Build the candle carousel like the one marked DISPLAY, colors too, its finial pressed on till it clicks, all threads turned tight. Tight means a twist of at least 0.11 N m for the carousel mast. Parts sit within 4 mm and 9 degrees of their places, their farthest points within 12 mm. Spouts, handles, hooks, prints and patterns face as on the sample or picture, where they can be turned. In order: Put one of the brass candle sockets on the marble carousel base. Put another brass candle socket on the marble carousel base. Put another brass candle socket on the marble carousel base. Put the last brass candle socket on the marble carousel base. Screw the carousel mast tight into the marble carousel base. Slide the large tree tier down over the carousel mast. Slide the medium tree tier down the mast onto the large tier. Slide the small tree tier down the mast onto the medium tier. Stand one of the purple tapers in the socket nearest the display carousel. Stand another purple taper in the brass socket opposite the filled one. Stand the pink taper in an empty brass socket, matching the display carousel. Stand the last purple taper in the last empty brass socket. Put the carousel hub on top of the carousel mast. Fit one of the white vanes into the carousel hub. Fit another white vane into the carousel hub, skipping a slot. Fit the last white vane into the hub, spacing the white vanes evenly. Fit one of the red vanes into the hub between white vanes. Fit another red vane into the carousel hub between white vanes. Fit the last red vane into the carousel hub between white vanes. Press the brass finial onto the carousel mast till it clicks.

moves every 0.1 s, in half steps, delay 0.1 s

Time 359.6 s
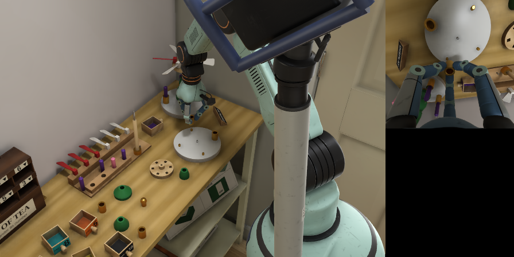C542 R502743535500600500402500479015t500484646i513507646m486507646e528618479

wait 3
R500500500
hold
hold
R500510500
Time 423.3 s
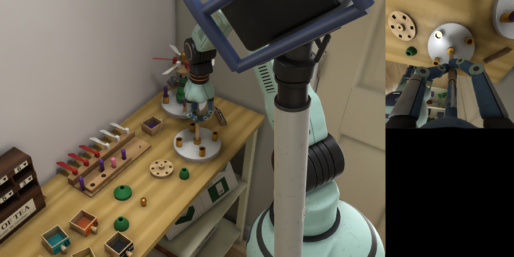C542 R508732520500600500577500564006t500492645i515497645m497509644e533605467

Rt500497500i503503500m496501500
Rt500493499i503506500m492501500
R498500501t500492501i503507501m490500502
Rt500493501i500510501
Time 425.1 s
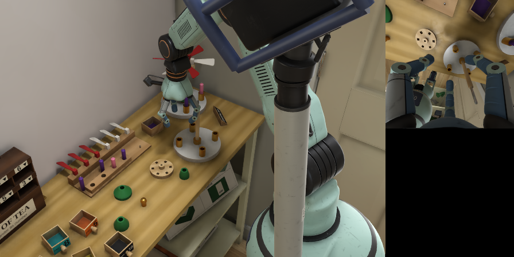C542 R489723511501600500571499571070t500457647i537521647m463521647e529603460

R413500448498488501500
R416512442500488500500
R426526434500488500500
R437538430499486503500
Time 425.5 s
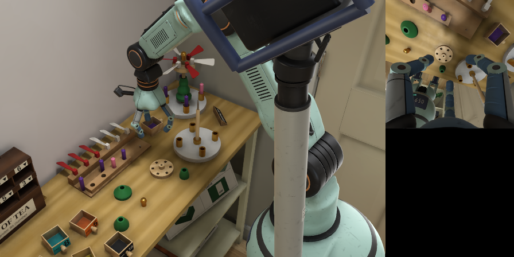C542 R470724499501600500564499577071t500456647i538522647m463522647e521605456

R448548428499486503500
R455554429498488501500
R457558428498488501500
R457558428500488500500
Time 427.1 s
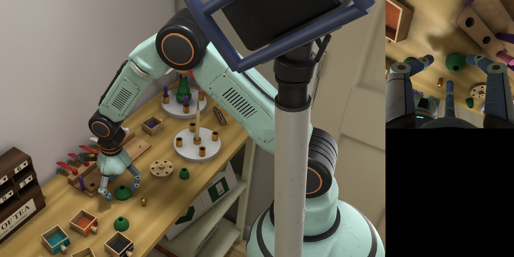C542 R448752465500600500548500588071t500456647i538522647m463522647e498620447

R500538500t500506500i495497500m505497500
R500532500t500512500i490494500m510494500
R500520500t500508500i493496500m507496500
R500510500t500504499i495497499m505497499
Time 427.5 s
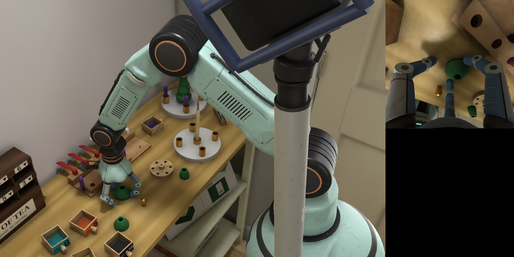C542 R448759465500600500548500588058t500465647i533519647m468519647e495624449

Rt500503498i493497498m507496497
Ri492496498m508496498
Rt500503499i491496498m509496498
Rm509496498
hold
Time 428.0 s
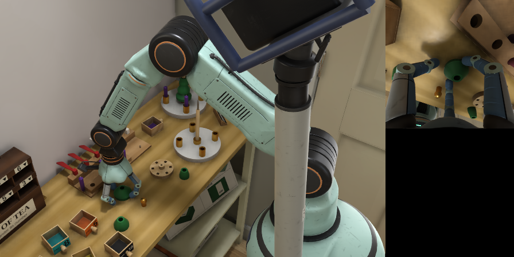C542 R448759465500600501548499588053t500469645i532517646m468517646e494625449

hold
hold
hold
R503488501
R507472505
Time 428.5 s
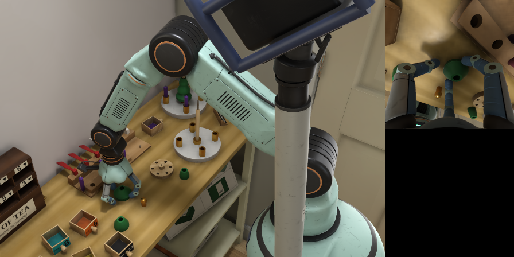C542 R448759465500600501548499588052t500470645i532516646m468516646e494625449

R521454520498504501500t500498500i494499499m506499499
R536444535500508500500m506500499
R550436548500510500500
R556432553500510500500
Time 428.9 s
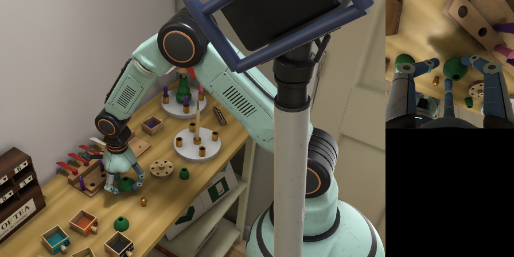C542 R452751469500600500550500587052t500468645i532516646m468515646e501618449

R558430554499510498500
R558430554499512498500
R557430555499512498500
R556430553502510499500
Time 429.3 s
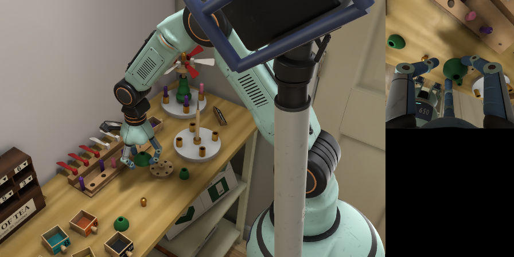C542 R465735481500600500557500582053t500468645i532516646m468515646e514607451

R557432552502510499500
R558432554499512498500
R558432557499512498500
R559434559502514499500
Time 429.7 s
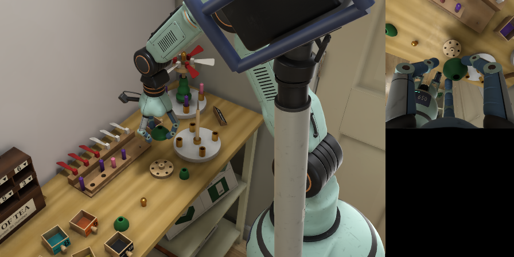C542 R478720493500600500564500577053t500468645i532516646m468515646e527600450

R562446561502512499500
R567456565499510498500
R569468569499510498500
R567482565502510499500
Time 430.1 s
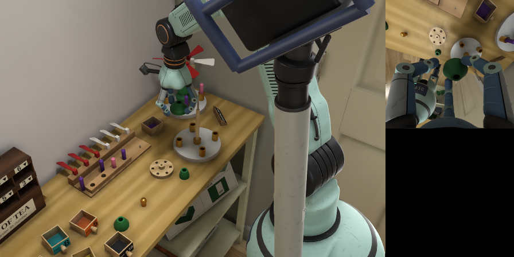C542 R492707507500600500571500571053t500468645i532516646m468515646e536596450

R552492551502508499500
R534498531
R516500516
hold
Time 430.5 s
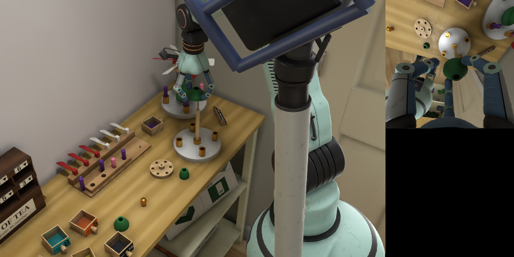C542 R503705518500600500574500567053t500468645i532516646m468515646e539596453

hold
hold
hold
hold
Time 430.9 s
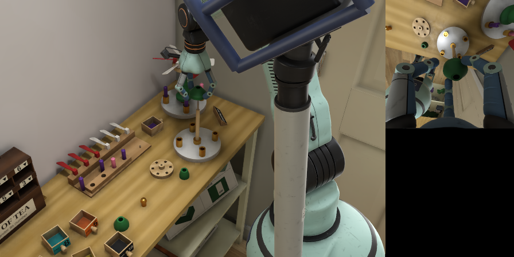C542 R504705519500600500574500567053t500468645i532516646m468515646e539596453

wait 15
R503512501
R504524502500502500500
R504528502
R501526502500500500500
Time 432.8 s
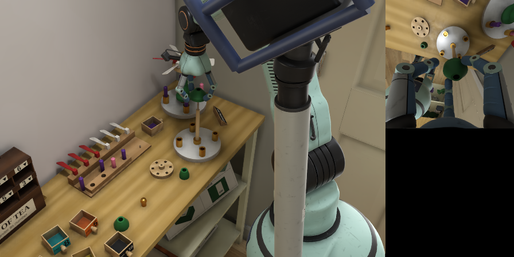C542 R504707519500600500575500566053t500468645i532516646m468515646e538597455

R500530500
R500536500
R502540499
R500542500
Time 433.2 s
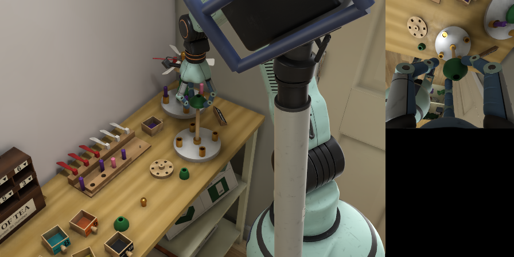C542 R505714519500600500575500566053t500468645i532516646m468515646e536599458

R500544500
R500544500502500499500
R500536500506500494500
R499528498511500487500
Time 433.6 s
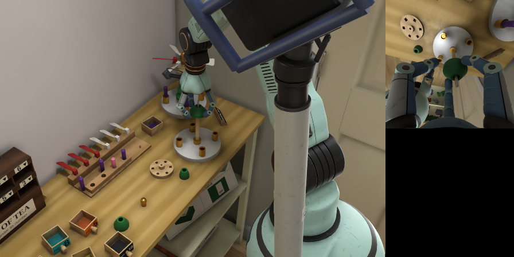C542 R505724519501600500575499566053t500468645i532516646m468515646e534602462

R498524497518500478500
R498526497524500473500
R499526498525500472500
R499526498525500475500
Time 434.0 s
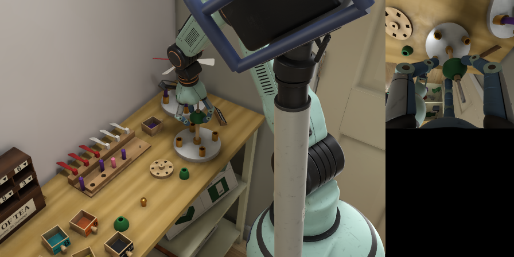C542 R504730519515598512573481565052t500468645i532515646m469515646e528605462

R500532500517500481500
R500538500512500489500
R502544499506500494500
R502550499
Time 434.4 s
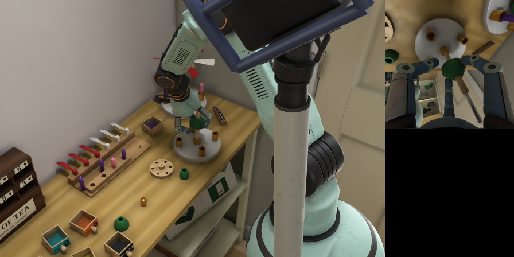C542 R504737519529592525569462561051t500468645i532515646m470514645e521609463

R501552502
R501548502
R503536501
R503524501
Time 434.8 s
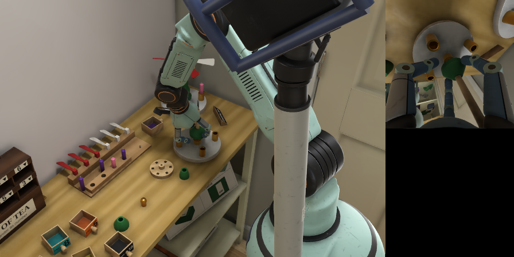C542 R504747519530592526569461561051t500468645i532515646m470514645e516616468

R500518500
R500516500
hold
R501502502
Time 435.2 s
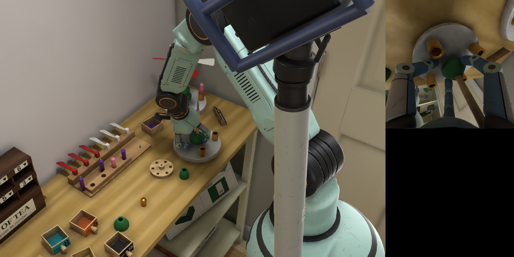C542 R504752519529592526569461561051t500468645i532515646m470514645e514619470

hold
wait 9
R503496501i494500499
R503492501t500498500i496502499m502502500
Rt500494501i501504500m497505501
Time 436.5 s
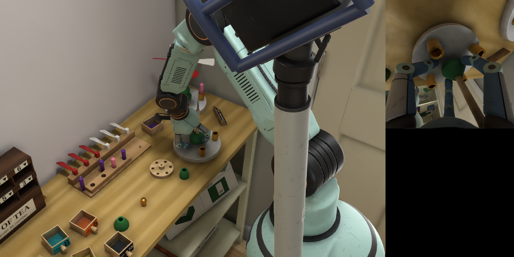C542 R504752519529592526569461561051t500468645i532515646m470514645e514619470

R500496500t500492501i505505501m493506501
Rt500493501i506504501
Rt500496501
R497498499
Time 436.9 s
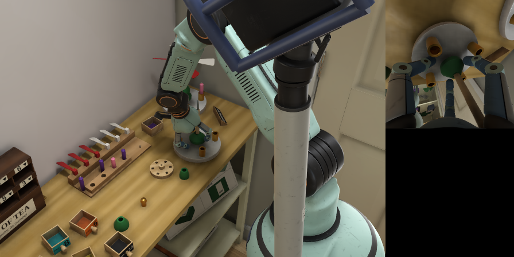C542 R505751519529592526569461561063t500460646i534519646m466520646e515618469

R495486496
R491468492
R482446485
R476428479
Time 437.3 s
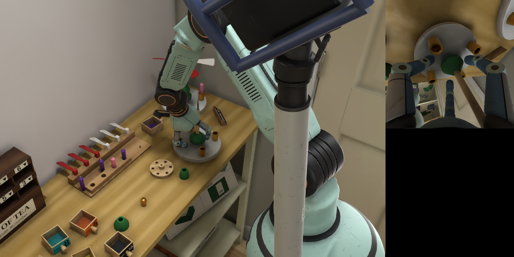C542 R503747518529592526569461561066t500458647i536520646m465521646e516616467

R475420475
R474422474t500505500i497498500m503498500
R465444458497500502500t500504499i496498499m504497499
R457470440493498504500t500503500i497498500m503498500
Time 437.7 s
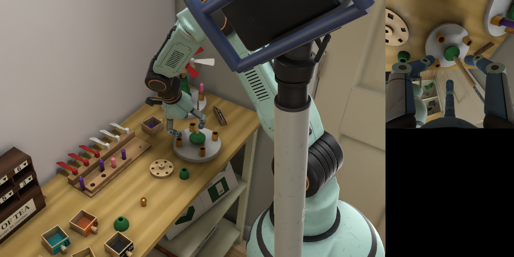C542 R498731513529592526569461561065t500459647i535520646m465520646e520606458

R450492425491496505500t500503500i496498500m503498500
R447506415491494508500t500500501i500500501m499501501
R445512412489494509500m500500501
R445512412489494509500t500499500
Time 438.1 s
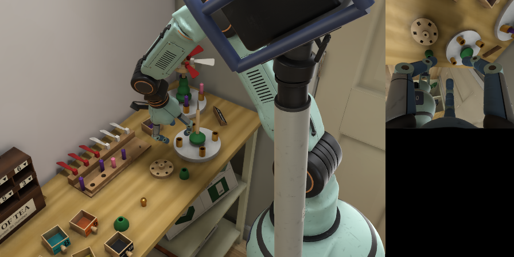C542 R487728497524594522568467565057t500463647i531518646m468518646e520603450

R445514412489496509500
R445514412489496509500
R446514413490494510500
R446516413488494511500
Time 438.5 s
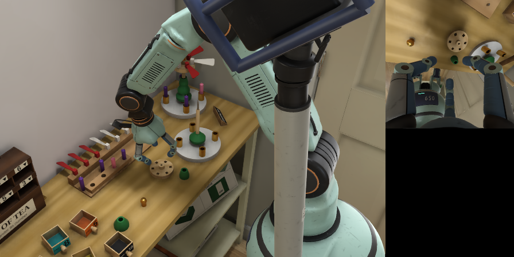C542 R475730477518597516567476570058t500463647i532518647m468518647e516603444

R446520413488494511500
R446528413488494511500
R449538418488496511500
R449546423490496510500
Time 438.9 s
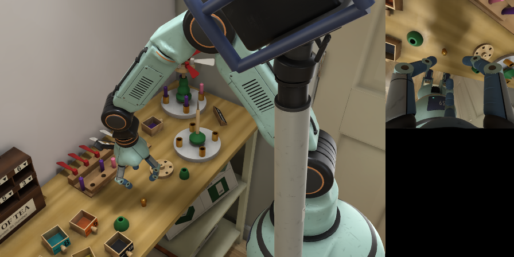C542 R463735458510599509565487575058t500462647i532518647m468518647e511605439

R452552428492494509500
R457556432492494509500
R469546449492498507500
R479530468494498506500
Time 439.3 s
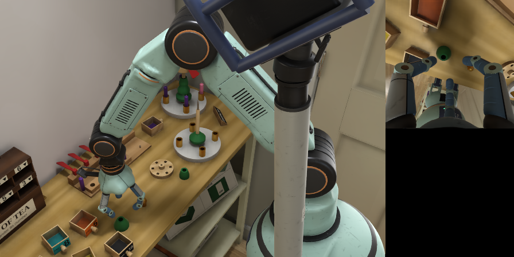C542 R453746441503600503563496578058t500462647i532518647m468518647e501612434

R491514484
R498504497
hold
hold
